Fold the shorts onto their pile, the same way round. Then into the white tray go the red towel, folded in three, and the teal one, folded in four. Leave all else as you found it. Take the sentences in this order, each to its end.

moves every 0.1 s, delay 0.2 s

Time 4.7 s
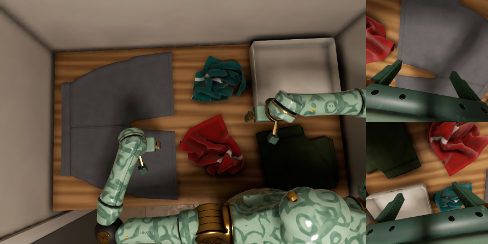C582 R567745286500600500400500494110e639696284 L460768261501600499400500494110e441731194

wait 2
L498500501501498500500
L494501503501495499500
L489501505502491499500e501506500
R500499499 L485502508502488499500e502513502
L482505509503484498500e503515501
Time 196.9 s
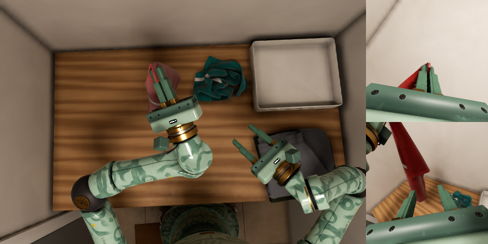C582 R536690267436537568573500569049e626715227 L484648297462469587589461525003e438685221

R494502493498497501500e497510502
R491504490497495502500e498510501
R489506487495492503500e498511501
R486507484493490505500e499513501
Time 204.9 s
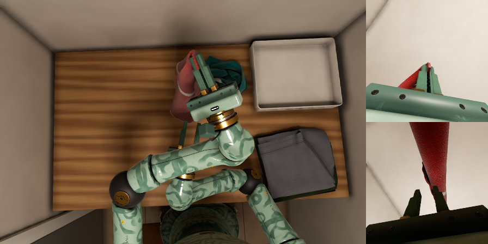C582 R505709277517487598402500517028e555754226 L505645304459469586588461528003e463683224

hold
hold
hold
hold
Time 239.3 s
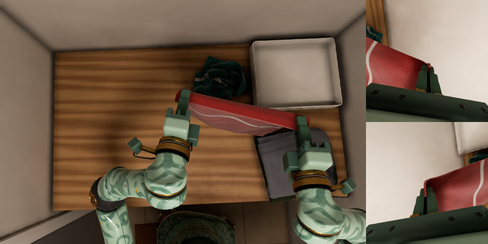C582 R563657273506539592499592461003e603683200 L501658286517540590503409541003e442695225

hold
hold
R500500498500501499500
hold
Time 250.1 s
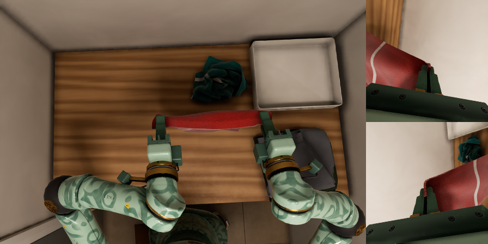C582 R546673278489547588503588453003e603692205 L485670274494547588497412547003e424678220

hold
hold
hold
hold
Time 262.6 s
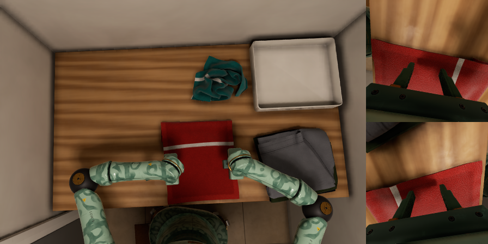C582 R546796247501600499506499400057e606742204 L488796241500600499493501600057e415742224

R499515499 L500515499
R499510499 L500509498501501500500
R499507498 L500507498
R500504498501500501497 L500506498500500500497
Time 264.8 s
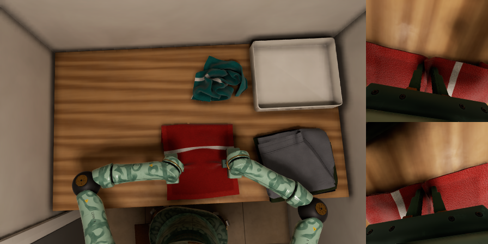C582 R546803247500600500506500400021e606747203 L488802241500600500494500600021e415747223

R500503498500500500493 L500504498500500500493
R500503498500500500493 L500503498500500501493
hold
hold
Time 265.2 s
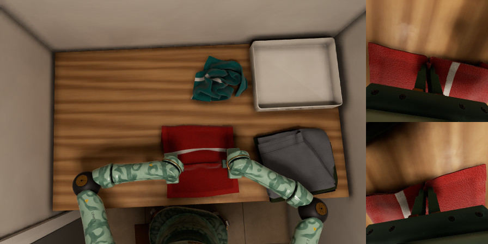C582 R546803247500600500506500400008e606747203 L488802241501600500494500600007e415747223

L500503498500500500500
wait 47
R499497499 L500498498
R499490499 L500491499
R499479500 L500481501
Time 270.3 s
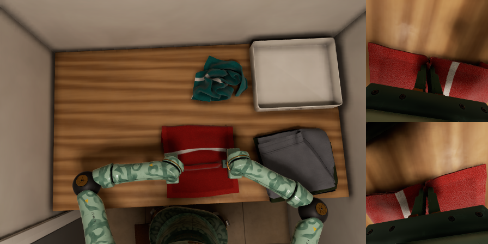C582 R546803247500600500506500400008e606747202 L488802241500600500494500600007e415747223

R499470501 L500472502
R499464503502500499500 L501465504502499500500
R499462504503500499500 L501463506503500500500
R499460507506501498500 L501461508506500500500
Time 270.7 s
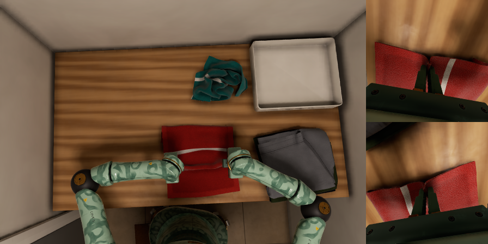C582 R546795247500600500506500400007e606741204 L488795242500600500494500600006e415742225

R500460509510501498500e493484507 L500460510509500500500
R500461510512500497500e493487506 L501460513511500500500
R500460512512500497500 L501460514512500499500
R500461513511501497500 L502462515511500499500e508488505
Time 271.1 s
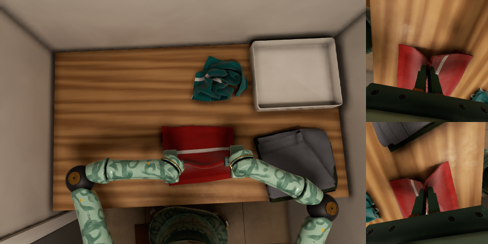C582 R546777252503599511506511401007e607728207 L488777247500599510494490599006e415727228

R500461514511501498500 L501461516511500500500e509489505
R500462514511501498500 L502461516512500500500
R501462515512501497500 L502462517512500500500
R501462516512501497500 L501462518512501500490
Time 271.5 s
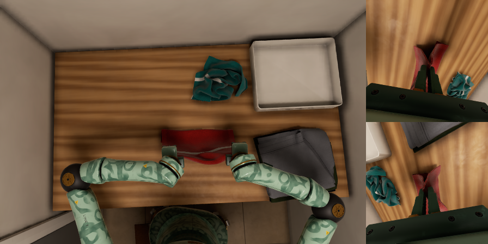C582 R546760258506596527505527404007e606718208 L488760254501596526494474596006e415718229

R500463517512502497500 L501462518512501500500
R500463518512503497500 L502463518512501499500
R501462518512503497500 L502463519512501500500
R501463518512503497500 L502463520512500500500
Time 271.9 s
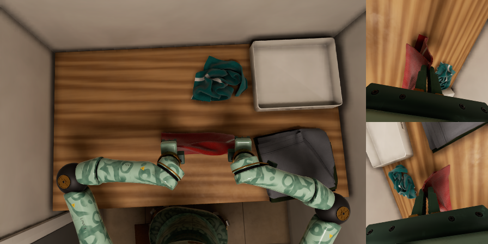C582 R546747265511591541505540409007e604711209 L489746262501591540494460591005e416711229

R501464519512503497500e481501509 L502463520512500500500e513503506
R501464521512503497500 L502464521512501500500e515508507
R500464522512503497500 L502464522512501500500
R501464522512503497500 L502464523512501499500
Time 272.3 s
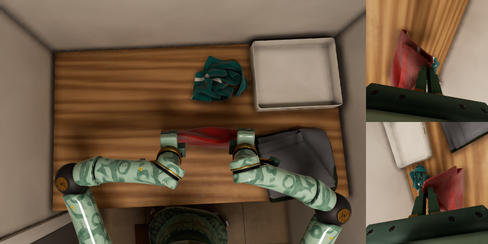C582 R547731274517582554503555416007e601704210 L489731271502584555495445584005e418705229

R501464522512503497500 L502463523512501499500
R501465522512503497500 L502464523512500500500
R501466523512503497500 L502465524512500500500
R501470522511502497500 L502468522512501500500
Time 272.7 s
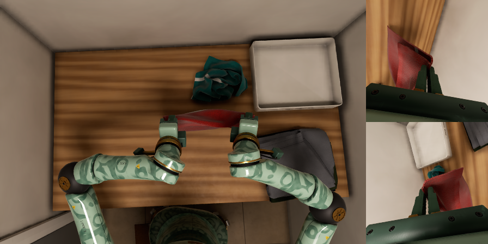C582 R548714286524570567502569428007e593699212 L490714283503573569496431573005e422703230

R501474520510502497500 L501473519511501500500
R501480514508502498500 L501479514508500499500
R500486508506501499500 L501485509506500499500
R499494502 L501492502
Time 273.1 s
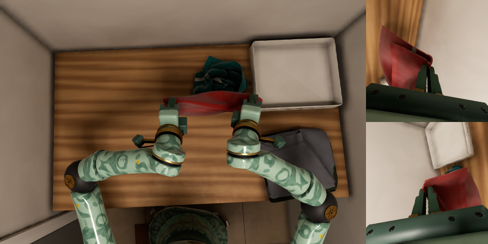C582 R549702297530558575503578438007e587697213 L491702294503562579497421562005e427703231

hold
hold
hold
hold
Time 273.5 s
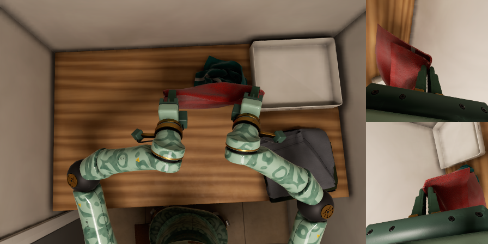C582 R549699299531555577504581441007e586697214 L491699296504559581496419559005e427703231

L500500496
hold
hold
hold
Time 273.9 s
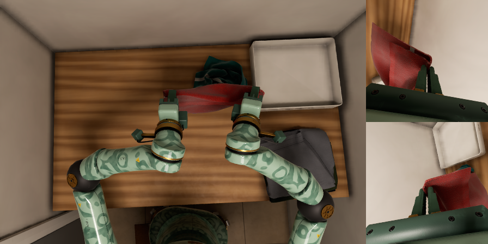C582 R549699299531555578504581441007e586697214 L491699296504559581496419559005e427703231

hold
hold
hold
hold
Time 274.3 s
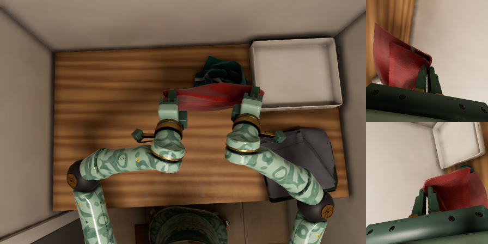C582 R549699299531555578504581441007e586697214 L491699296504559581496419559005e427703231

hold
hold
hold
hold
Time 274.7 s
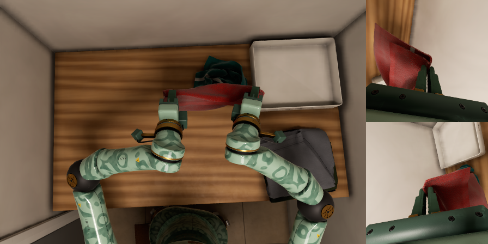C582 R549699299531555578504581441007e586697214 L491699296504559581496419559005e427703231

hold
hold
hold
hold
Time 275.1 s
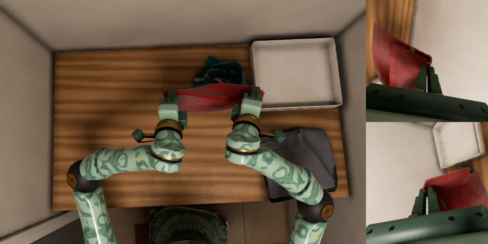C582 R549699299531555578504581441007e586697214 L491699296504559581496419559005e427703231

hold
hold
hold
hold
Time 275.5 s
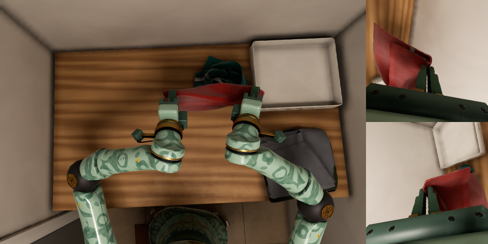C582 R549699299531555578504581441007e586697214 L491699296504559581496419559005e427703231

hold
hold
hold
hold
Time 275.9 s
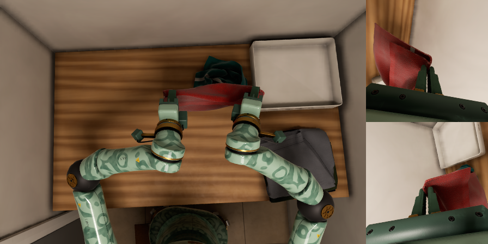C582 R549699299531555578504581441007e586697214 L491699296504559581496419559005e427703231

hold
hold
hold
hold
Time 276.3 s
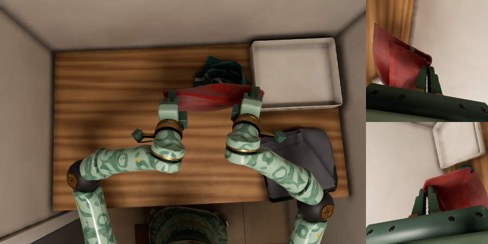C582 R549699299531555578504581441007e586697214 L491699296504559581496419559005e427703231

hold
hold
hold
hold
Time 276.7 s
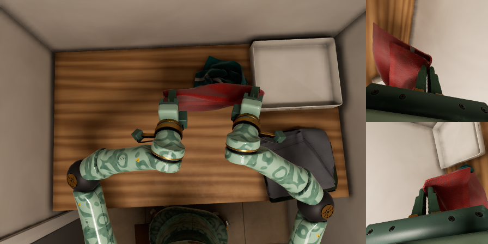C582 R549699299531555578504581441007e586697214 L491699296504559581496419559005e427703231

hold
hold
hold
hold
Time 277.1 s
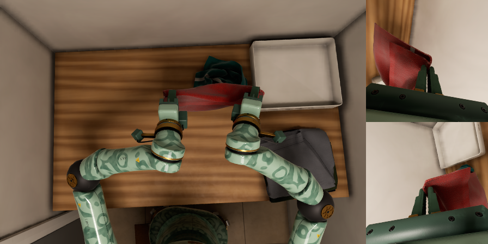C582 R549699299531555578504581441007e586697214 L491699296504559581496419559005e427703231

hold
hold
Re486518508
Re480532512
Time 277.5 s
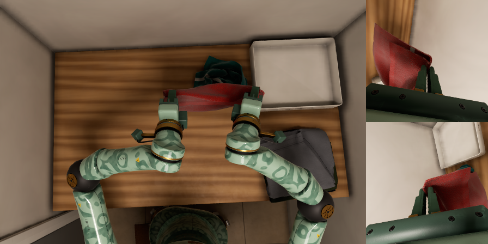C582 R549699299531555578504581441007e586697214 L491699296504559581496419559005e427703231

Re474538513
R498503495e470538511
Re468532508
R497503494e468529505
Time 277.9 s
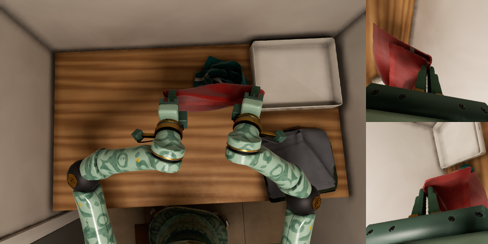C582 R549699299530555578504581441007e581706217 L491699296504559581496419559005e427703231

R497502495501500499500e468523503
Re471517501
R496500495e475511499
R496500495e478507498
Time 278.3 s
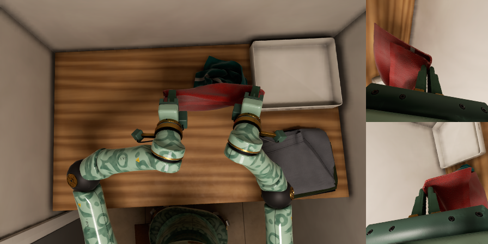C582 R550699299531555577503581441007e565723219 L491699296504559581496419559005e427703231

Re489501499
hold
hold
hold
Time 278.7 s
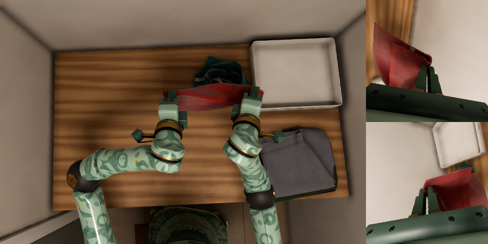C582 R549699299531555578504581441007e556726218 L491699296504559581496419559005e427703231

hold
R498500496
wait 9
B501499500
B502498499
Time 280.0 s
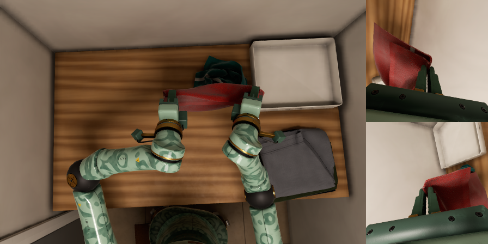C582 R549699299531555578504581441007e556726218 L491699296504559581496419559005e427703231

B504497499
B506497499
B507496498
B509494497
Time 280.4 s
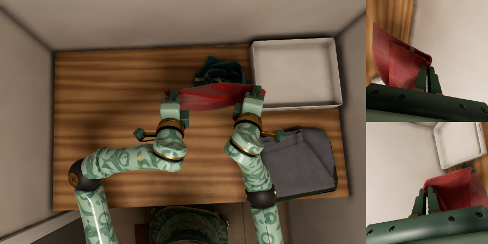C582 R551699300531555578503581442007e557726219 L493699297504559581496419559005e428703232

B510493497
B511493497
B512492497
B514491496
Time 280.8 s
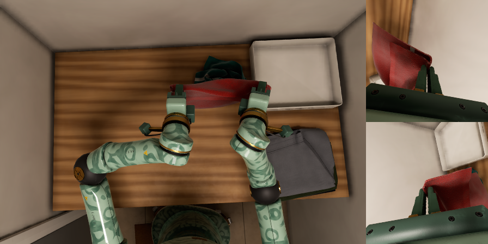C582 R555699303532555577503581441007e561726221 L497699300504559581497419559005e431703236

B515490496
B516490496
B517489496
B517489495
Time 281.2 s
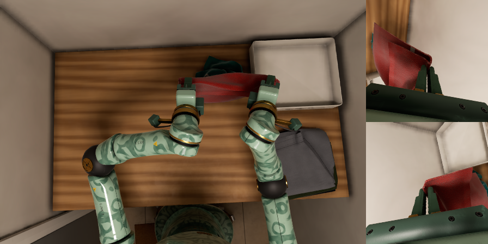C582 R561699308533555577502581441007e566726226 L503699306505559581497419559005e437703242

B518488495
B518488495
B519487495
B520487494
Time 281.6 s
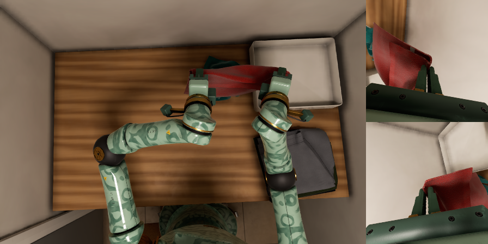C582 R570699314534555577502581441007e573726232 L511699312506559581498419559005e444703249

B520487494
B519487494
B519487495
B519488495
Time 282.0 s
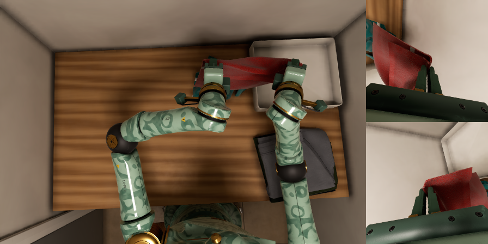C582 R579699320535555576501581441007e581726238 L521699320508559581499419559005e453703258

B519488495
B519488495
B518488495
B517489495
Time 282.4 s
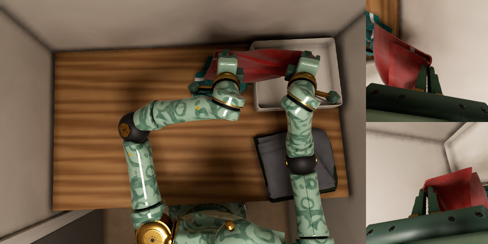C582 R588699326536555575500581441007e589726244 L530699327509559580500419559005e461703265

B516490495
B515490496
B514490496
B513491497
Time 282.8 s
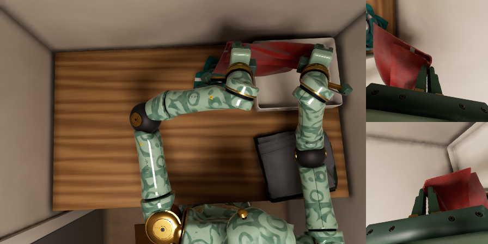C582 R598699332538555575499581441007e598726250 L540699333510559580501419559005e470703274

B512492497
B511493497
B510494497
B508496497
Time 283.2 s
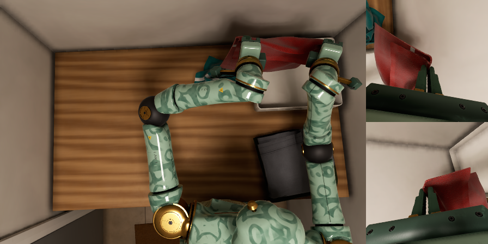C582 R604699335538554575498581442007e604726254 L546699337511559580501419559005e476703279

B506497498
R500502502 L500502502 B504497498
B503498499
hold
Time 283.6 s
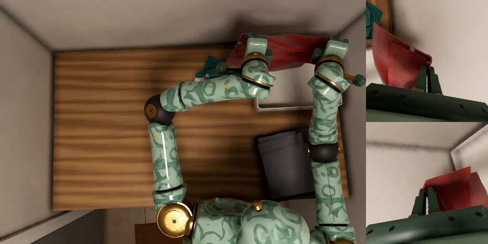C582 R606699337538555574498581441007e607726256 L549699339511559580502419559005e480703282

R500502501 L500502501
R500501501 Le506507502
L500500499501500501500
hold
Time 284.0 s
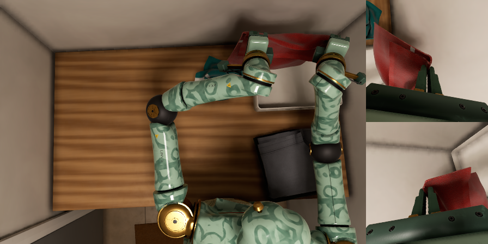C582 R607699338538555574498581441007e609725257 L549699340512559580501419559005e481704283

hold
hold
R500500498 L499500498
hold
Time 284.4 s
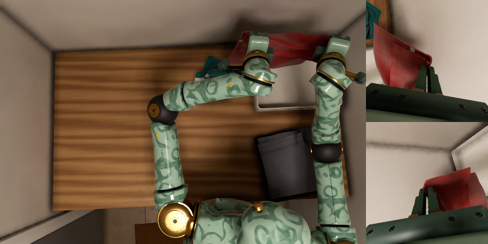C582 R608699338538555574498581441007e609725256 L550699340511559580502419559005e482705283

hold
hold
hold
hold
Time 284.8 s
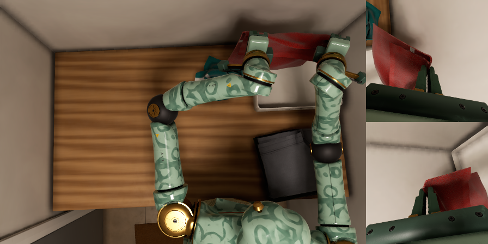C582 R608699338538555574498581441007e609725256 L549699340511559580502419559005e482705283

hold
hold
hold
hold
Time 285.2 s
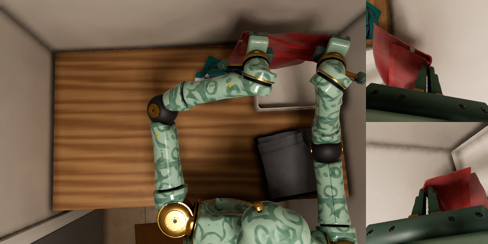C582 R608699338538555574498581441007e609725256 L549699340511559580502419559005e482705283

hold
hold
hold
hold
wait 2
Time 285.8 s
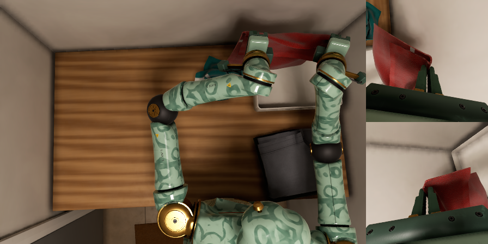C582 R608699338538555574498581441007e609725256 L549699340511559580502419559005e482705283

hold
R503501496 L503500496
R507502494 L508501493500499500500
R512503491500499500500 L513503489
R517504489500498501500 L517505487500498501500
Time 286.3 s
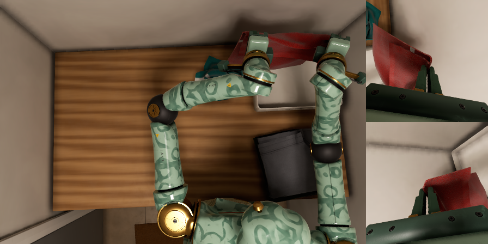C582 R609699338538555574498581441007e610726256 L550700340511559580502419559005e483705283

R520505487499498501500 L520505485
R522506487499498500500 L523505484499498501500
R522506487500498500500 L524506483499498500500
R523506486500498501500 L524506482499498500500
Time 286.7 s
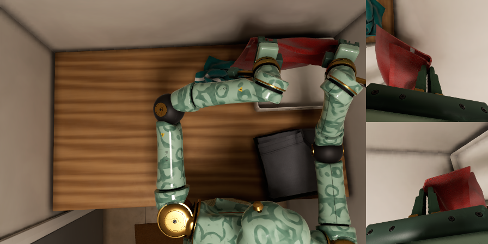C582 R615701334536556575499581441007e613730256 L557701336509559580501419559005e487703283

R523506486499498501500 L523506483500498501500
R522506486499498500500 L522506483499498501500
R522506486499498500500 L523506483499498500500
R522506486499498501500 L523506483499498500500
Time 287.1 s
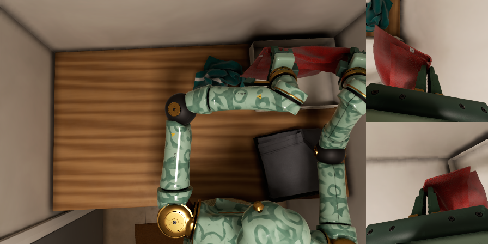C582 R625704329533556576500580440007e617736254 L567704329506560580500420560005e496700283

R523506486499498501500 L523505483500498501500
R522506486 L523505483500498500500
R520505487500498500500 L521505484500498500500
R518504488500498500500 L518505486
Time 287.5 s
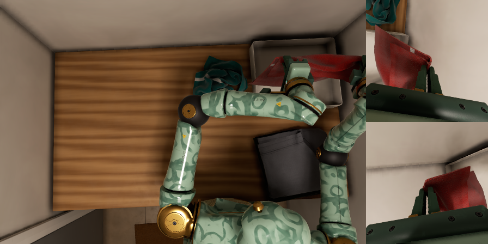C582 R636707323530558576501579439007e623741252 L578707322502561579499421561005e508697280

R514503491 L514504488499499500500
R509502493 L509502491
R504501495 L504501495
R500500497
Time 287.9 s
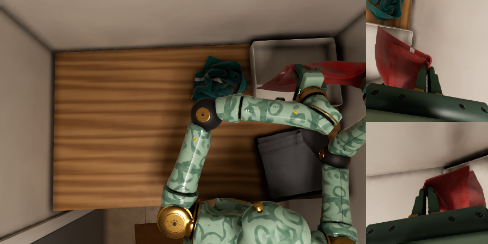C582 R642709320528558576502579439007e625743251 L585709318501561579498421561005e514695278

L499500498
hold
hold
hold
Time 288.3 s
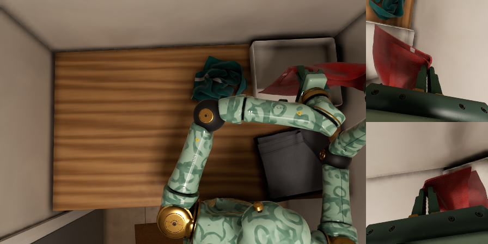C582 R644709319529558576502579439007e626744251 L586709317501562579497421562005e515695278

L498499498
R499498497 L498499497
R499498497500499500500
hold
